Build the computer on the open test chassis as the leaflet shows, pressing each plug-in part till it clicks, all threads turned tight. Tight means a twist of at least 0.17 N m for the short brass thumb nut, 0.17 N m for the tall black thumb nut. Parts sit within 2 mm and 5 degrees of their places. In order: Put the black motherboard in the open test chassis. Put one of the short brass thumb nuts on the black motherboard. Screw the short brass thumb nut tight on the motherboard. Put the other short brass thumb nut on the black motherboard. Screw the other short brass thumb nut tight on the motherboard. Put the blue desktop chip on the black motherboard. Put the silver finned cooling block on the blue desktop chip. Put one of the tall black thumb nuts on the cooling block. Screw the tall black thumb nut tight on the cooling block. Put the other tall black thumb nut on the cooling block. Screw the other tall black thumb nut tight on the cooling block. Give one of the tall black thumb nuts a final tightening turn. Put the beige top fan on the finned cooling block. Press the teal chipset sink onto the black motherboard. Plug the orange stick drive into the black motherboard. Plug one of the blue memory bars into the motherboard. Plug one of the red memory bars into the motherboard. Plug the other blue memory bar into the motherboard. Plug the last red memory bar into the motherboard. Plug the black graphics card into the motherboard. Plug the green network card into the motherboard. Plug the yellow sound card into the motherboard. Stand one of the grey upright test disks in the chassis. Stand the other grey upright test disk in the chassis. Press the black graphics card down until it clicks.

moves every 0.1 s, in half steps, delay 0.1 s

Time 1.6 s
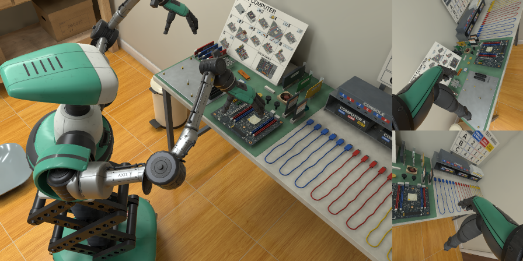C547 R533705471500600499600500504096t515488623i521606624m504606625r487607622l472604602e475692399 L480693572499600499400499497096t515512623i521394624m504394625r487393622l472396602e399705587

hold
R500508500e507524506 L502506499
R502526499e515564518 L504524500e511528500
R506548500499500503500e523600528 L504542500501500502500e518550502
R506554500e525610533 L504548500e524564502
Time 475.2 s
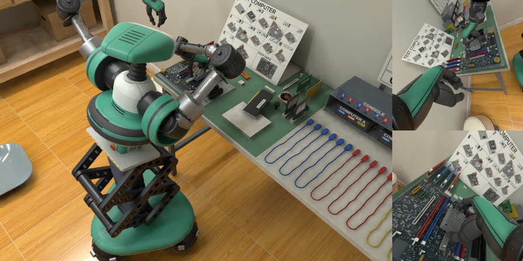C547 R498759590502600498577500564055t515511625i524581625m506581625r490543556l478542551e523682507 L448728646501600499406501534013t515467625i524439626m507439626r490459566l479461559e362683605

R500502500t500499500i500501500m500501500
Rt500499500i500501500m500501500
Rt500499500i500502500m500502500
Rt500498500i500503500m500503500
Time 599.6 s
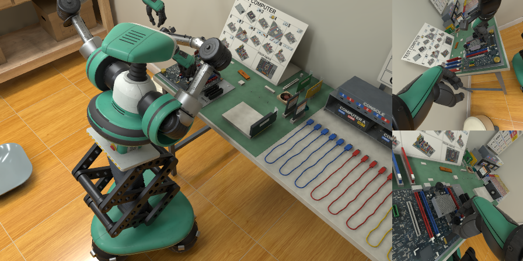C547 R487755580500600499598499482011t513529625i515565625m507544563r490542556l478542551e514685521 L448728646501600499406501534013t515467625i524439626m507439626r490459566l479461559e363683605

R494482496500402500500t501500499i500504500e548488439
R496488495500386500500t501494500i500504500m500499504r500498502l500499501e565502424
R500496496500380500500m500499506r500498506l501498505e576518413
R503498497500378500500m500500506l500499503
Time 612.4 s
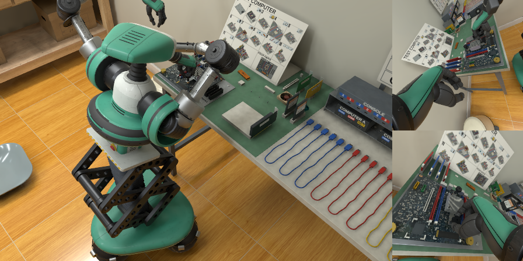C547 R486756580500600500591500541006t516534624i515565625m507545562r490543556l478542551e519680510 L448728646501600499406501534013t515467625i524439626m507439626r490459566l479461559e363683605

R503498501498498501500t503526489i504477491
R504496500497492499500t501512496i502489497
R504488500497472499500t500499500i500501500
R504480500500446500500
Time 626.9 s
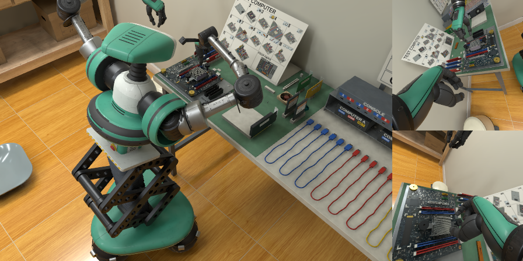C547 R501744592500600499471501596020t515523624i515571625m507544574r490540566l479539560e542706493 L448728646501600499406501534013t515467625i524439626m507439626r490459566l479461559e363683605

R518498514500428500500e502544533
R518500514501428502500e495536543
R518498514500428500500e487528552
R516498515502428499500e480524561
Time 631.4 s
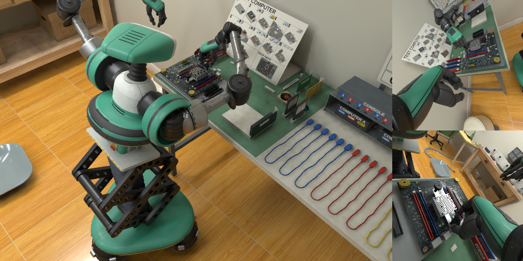C547 R508756599500600499406501534008t514531623i517562625m507544564r490541557l479541552e537720513 L448728646501600499406501534013t515467625i524439626m507439626r490459566l479461559e363683605

R503498503502560499500t505528489m500501499r499501499l500501499
R503496501502552499500
R502496499500536500500e512484470
R502496499500526500500t509528489r500502499
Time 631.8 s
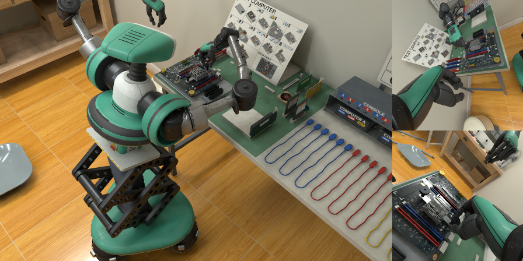C547 R508756599500600499423501564007t510531623i517561625m507545563r490542556l478542551e541719505 L448728646501600499406501534013t515467625i524439626m507439626r490459566l479461559e363683605

R503496501500522500500
R503496501502520499500
R503496501502520499500t512528489
R502496499500530500500
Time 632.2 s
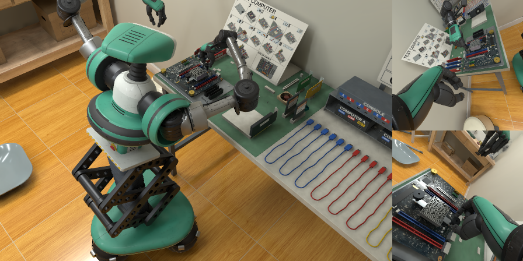C547 R508756599500600499435501576007t510531623i517561625m507545563r490543556l478542551e542717502 L448728646501600499406501534013t515467625i524439626m507439626r490459566l479461559e363683605

R502496499500544500500
R502496499500546500500t514528489e503470475
R502496499502536499500
R504496499501526497500t516529488
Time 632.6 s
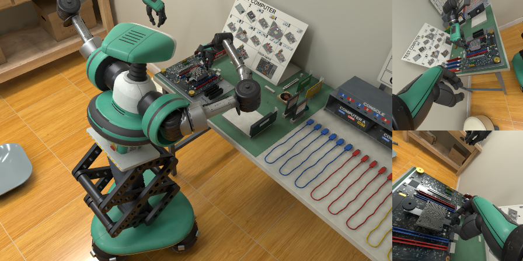C547 R508756600500600499456500590007t509531623i517561625m507545563r490543556l478542551e543713498 L448728646501600499406501534013t515467625i524439626m507439626r490459566l479461559e363683605

R504496499499522498500
R502496499500522500500
R501496497500522500500
R501496497500530500500t515529488i503474488
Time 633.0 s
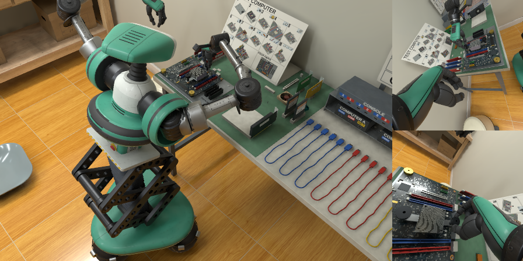C547 R508756600500600499469500595008t511531623i517561625m507545563r490543556l478542551e543710497 L448728646501600499406501534013t515467625i524439626m507439626r490459566l479461559e363683605

R499496498499544498500e490462497
R499496498499546498500
R499496498500536500500t516529488i503473488
R499496498500526500500
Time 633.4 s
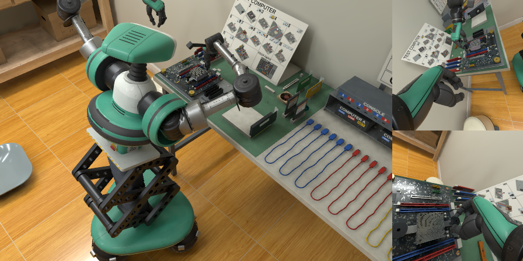C547 R508756600500600499496501600008t512531623i518561625m507545563r490543556l478542551e541704496 L448728646501600499406501534013t515467625i524439626m507439626r490459566l479461559e363684605

R499496498500522500500
R499498498500492500500
Rt514530487i504474488
hold
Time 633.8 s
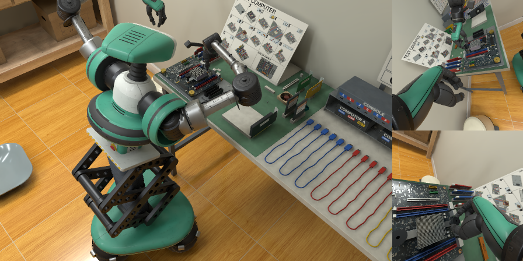C547 R509756600500600499496501600008t516530624i516562625m507545563r490543556l478542551e541705496 L448728646501600499406501534013t515467625i524439626m507439626r490459566l479461559e363684605

hold
Rt510529488i502472487
R493498498500514500500
R491498499500536500500
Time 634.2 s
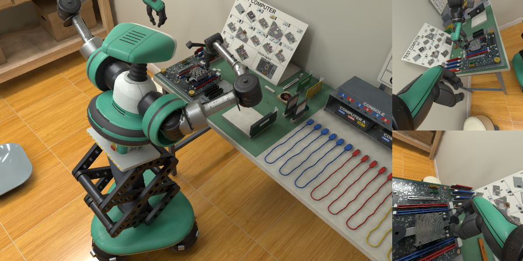C547 R509756600500600499499501600008t517530624i516562625m507545563r490543556l478542551e541704496 L448728646501600499406501534013t515467625i524439626m507439626r490459566l479461559e363684605

R493498498500540500500i504474488
R496498500500524500500
Re493484503
Rt512529487i503472487
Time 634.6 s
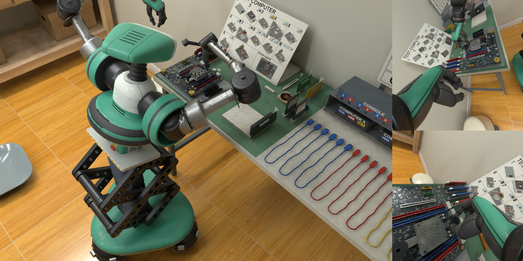C547 R509756599500600500517500599008t516530624i519562625m507545563r490543556l478542551e539701497 L448728646500600499406501534013t515467625i524439626m507439626r490459566l479461559e363684605

hold
hold
Rt507516495i503486495
R499498496499502498500t492496501i501501500
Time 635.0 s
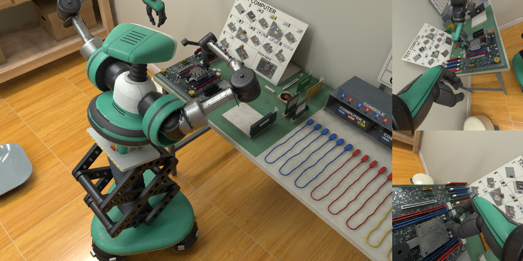C547 R508756600500600500516500599000t528547618i516559624m507545563r490543556l478542551e539700498 L448728646501600499406501534013t515467625i524439626m507439626r490459566l479461559e363684604

Rt491481507i501504501
Rt491481506i501505501
R506504493t492485504i501504501
Rt495493500i501503500
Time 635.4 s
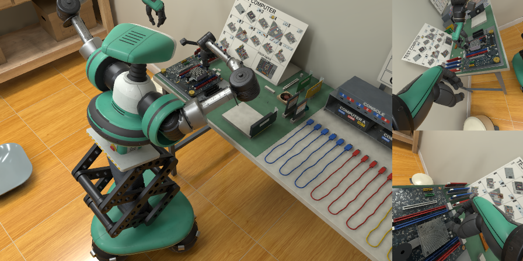C547 R508755599500600499517501599011t519530624i517565626m507545563r490543556l478542551e539700497 L448728645501600499406501534013t515467625i524439626m507439626r490459566l479461559e363684604

Rt497493500i500507500m500499504r500498504l500499503
Ri498507499m500499506
Ri498504500m499500506r500498507l501498506
Rm499500506r500500504l500499503
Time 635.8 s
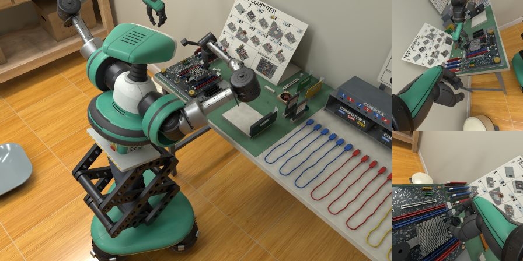C547 R508756599500600499517501599020t516523624i516571625m506544569r490541561l478540555e539700497 L448728646501600499406501534013t515467625i524439626m507439626r490459566l479461559e363684604

R500496500m500499505r500500504
R500492500m500500502r500500502l500500502
R500486500m500500502r500500502
R500484500i499500500r500500502
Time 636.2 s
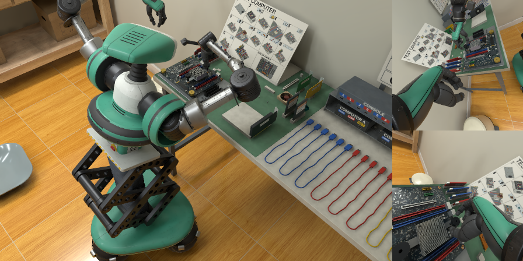C547 R508754599500600499517501599020t516522624i516571625m506544572r490541564l478539557e539700497 L448728646501600499406501534013t515467625i524439626m507439626r490459566l479461559e363684604

R500482500m500500502l501500502
R499480498r500499501
R503472497r500499501
R511460494
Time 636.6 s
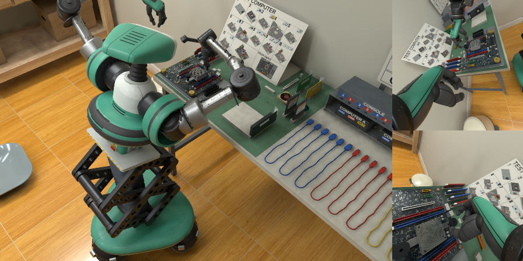C547 R509749599500600499517501599020t516522624i515571626m506544574r490540566l479539559e539699497 L448728646501600499406501534013t515467625i524439626m507439626r490459566l479461559e363684604

R530460484
R557474470
R571488462
R566494466e514510452
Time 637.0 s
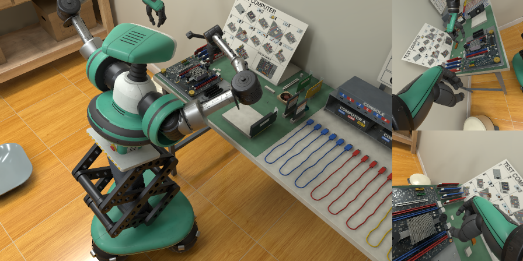C547 R518744594500600499517501599020t516522624i515571626m506544574r490540566l479539559e541700489 L448728646501600499406501534013t515467625i524439626m507439626r490459566l479461559e363684604

R548496475
R530496484
R517500489
hold
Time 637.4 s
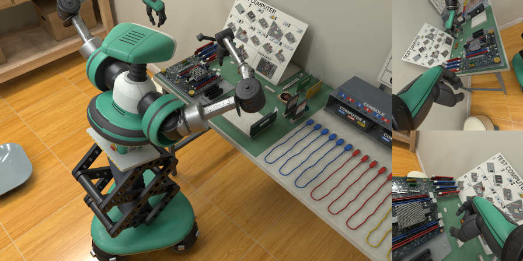C547 R526744590500600499517501599020t516522624i515571626m506544574r490540566l479539559e542701484 L448728646501600499406501534013t515467625i524439626m507439626r490459566l479461559e363684604

hold
hold
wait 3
R500500500t499497501i501505501m500500504
Rt499486502i502514502m499504521
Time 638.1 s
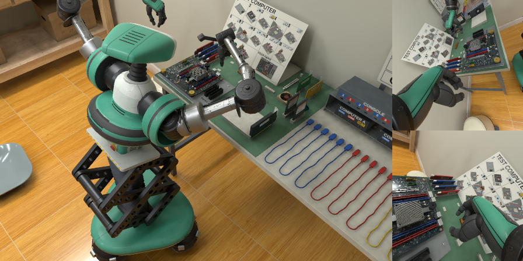C547 R526744590500600499517501599021t516522624i515572626m506543575r490540566l479539559e542701484 L448728646501600499406501534013t515467625i524439626m507439626r490459566l479461559e363684604

Rt499474501i505525501m498525543
Rt500472499i505528498m499549545
Rt500478497i506520497m501557528
Rm502535508
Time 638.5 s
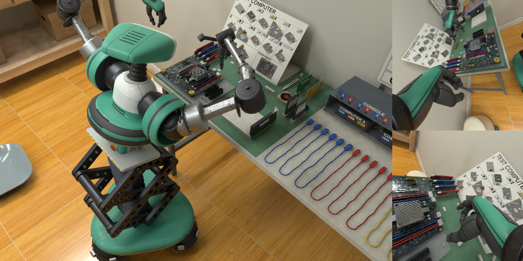C547 R526744590500600499517501599079t515495625i520600626m504577623r490540566l479539559e542701484 L448728646501600499406501534013t515467625i524439626m507439626r490459566l479461559e363684604

Ri503503499m501519500
hold
R500498500t500503501i501493502m500497500
R500490500t500508501i500487501m500489499
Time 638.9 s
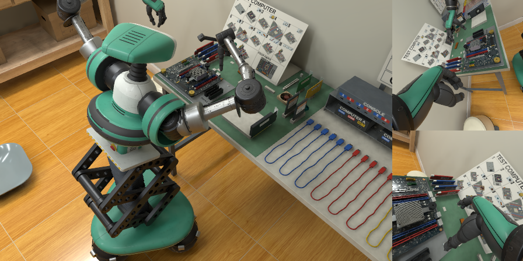C547 R526744590500600499517501599096t515488623i524604625m506605626r490540566l479539559e542701484 L448728646501600499406501534013t515467625i524439626m507439626r490459566l479461559e363684604

R502480499t500511502i500486501
R512468493501496497500t500512501i500491500m500490500
R529466485500492496500t500504500i500497500m500495500
R557484470501482491500t500503499i500498499m500496500
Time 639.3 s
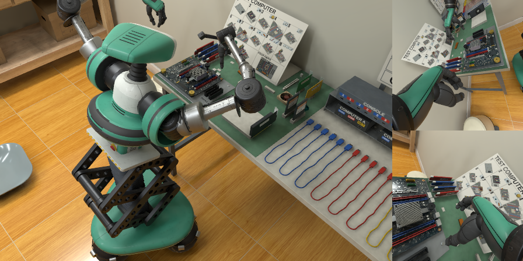C547 R529739589502600500514500599075t515501625i524590626m506591625r490540566l479539559e542700482 L448728646501600499406501534013t515467625i524439626m507439626r490459566l479461559e363684604

R582510456500474489500t500503500i500499500e512528453
R602526447501468487500t500501500i500501500e513536444
R607530443501466485500t500507500i500497500m500496500r500500499
R607528443503466484500t500501500i500499500m500499500r500501500
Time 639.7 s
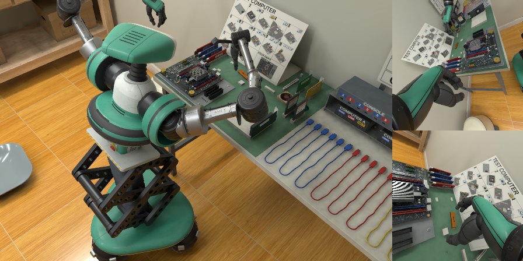C547 R548742579511599502493499600071t515503625i524589625m506589625r490540566l479539559e545707471 L448728646501600499406501534013t515467625i524439626m507439626r490459566l479461559e363683604

R607530443501466485500t500505500i500497500m500497500r500500499
R609528442503464484500t500499500i500502500m500502500r500500501
R609530442504464483500e502530471
R609530442505466485500e500526478
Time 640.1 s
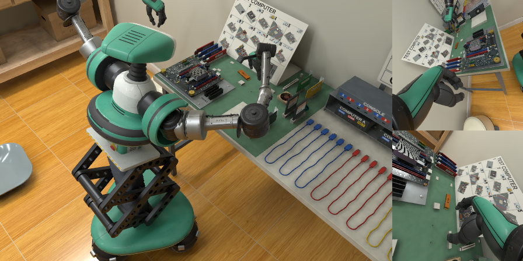C547 R567747569519598507471499596068t515506625i524588625m506588625r490540566l479539559e545715464 L448728646501600499406501534013t515467625i524439626m507439626r490459566l479461559e363684605

R607528443505466485500e500522489
R600524447505466485500
R588530450506470487500
R562540466503480490500
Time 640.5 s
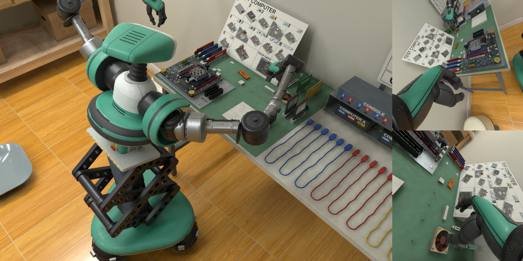C547 R589753558525595516449499586070t515505624i524589625m506589625r490540567l479539559e546720463 L448728646501600499406501534013t515467625i524439626m507439626r490459566l479461559e363683605

R536546482502490493500
R513540495
R503526497499498498500
R497512499
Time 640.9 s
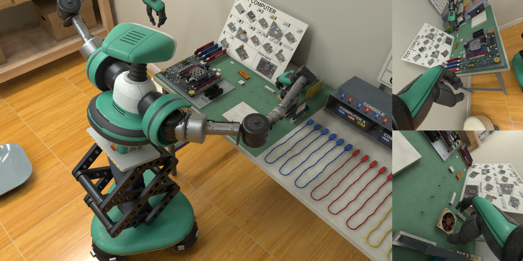C547 R596762555527594519443500582070t515505624i524589625m506589625r490540567l479539559e546724464 L448728646501600499406501534013t515467625i524439626m507439626r490459566l479461559e363684604

R498504501500500500500
hold
R500498500
hold
hold
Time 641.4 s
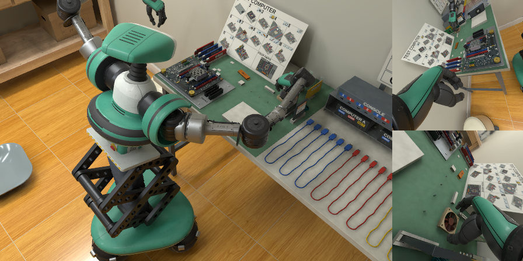C547 R596762555527594519443500582070t515505624i524589625m506589625r490540567l479539559e546724464 L448728646501600499406501534013t515467625i524439626m507439626r490459566l479461559e363684604

hold
R500504500502500499500
R500512500
R502520499502498499500
R502522499502498499500
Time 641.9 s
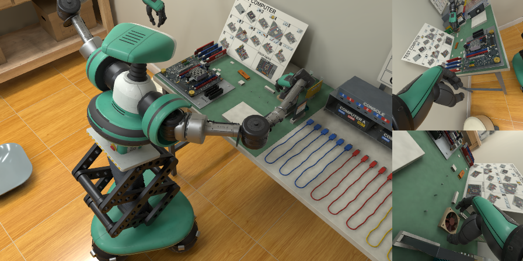C547 R596765555528594521442499582070t515505624i524589625m506589625r490540567l479539559e546725463 L448728646501600499406501534013t515467625i524439626m507439626r490459566l479461559e363684604

R500520500
R499516498
R499508498
hold
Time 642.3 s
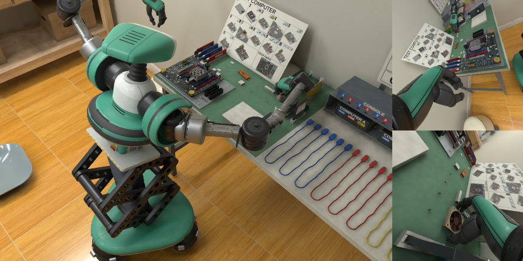C547 R596768555528594521442498582070t515505624i524590625m506589625r490540567l479539559e546726463 L448728646501600499406501534013t515467625i524439626m507439626r490459566l479461559e363684604

hold
Rt500505500i500495500m500495500
hold
Ri500495500m500495500
Rt500504500i500495500m500495500
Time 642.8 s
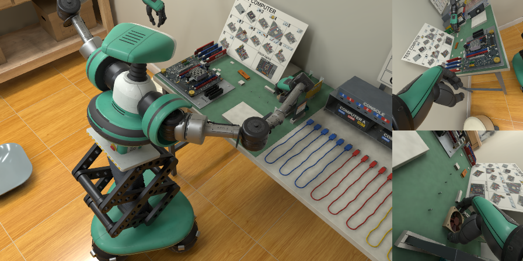C547 R596768555528594521442498582062t515509625i523587625m506585625r490540567l479539559e546726463 L448728646501600499406501534013t515467625i524439626m507439626r490459566l479461559e363684605

Rt500504500i500495500m500495500
Rt500504500i500495500m500495500
Rt500499500i500495500m501500500
Ri501495500
Ri501495500
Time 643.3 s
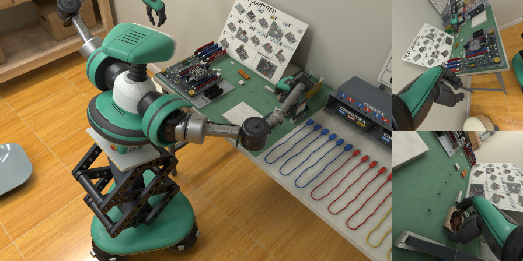C547 R596768555527594521442498582059t515510625i523583625m506583625r490540567l479539559e546726463 L448728646501600499406501534013t515467625i524439626m507439626r490459566l479461559e363684605

hold
Ri500495500
Ri500499500
Rt500505500i500498500m499498500r500500499
Rt501510500i500495500m499495500r500500497l500500498
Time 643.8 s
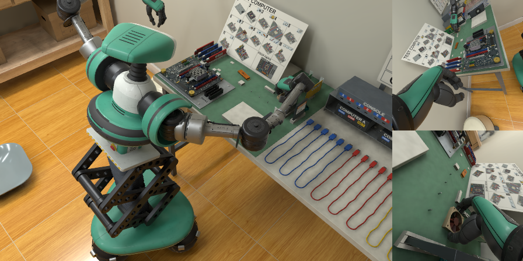C547 R596768555527594521442498582059t515509625i524583625m507583625r490540566l479539559e546726463 L448728646501600499406501534013t515467625i524439626m507439626r490459566l479461559e363684605

Rt501514499i500493500m500493499
Ri500492500r500500497l501500497
Ri500491499m500492498r500500497
Rr500500497l501501498
Rt500512499r500500497l500500498
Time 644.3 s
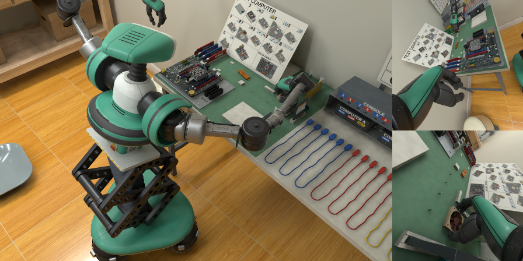C547 R596768555527594521442498582056t515511625i524582625m506581625r490540561l479540555e546726463 L448728646501600499406501534013t515467625i524439626m507439626r490459566l479461559e363684604

Rm500493499r500500497l500500498
hold
R502496499t500513499r500501497l500501498
R500488500
R493472503e499484498
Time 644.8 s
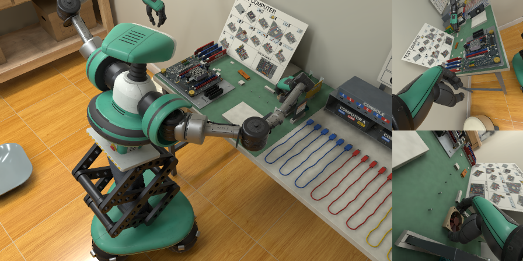C547 R596767554527594521442498582056t515511625i524581625m507581625r490541558l479541553e546726463 L448728646501600499406501534013t515467625i524439626m507439626r490459566l479461559e363684605

R479454508r499501499l500501498e498478494
R454450515e497480486
R423464527500498500500e494486479
R398478536500496500500i499493500r500501499e493488477
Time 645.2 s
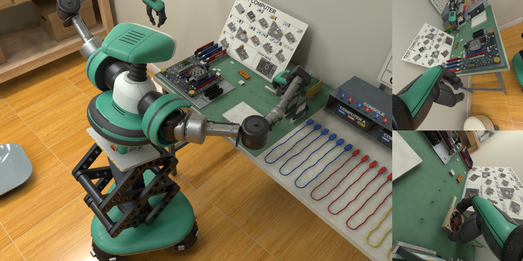C547 R587759558528594521442499582056t515511625i524581625m507581625r490542557l478542551e545722460 L448728646501600499406501534013t515467625i524439626m507439626r490459566l479461559e363684605

R391480539500496500500
R386480539500496500500
R389478540501496502500
R389480540501496502500
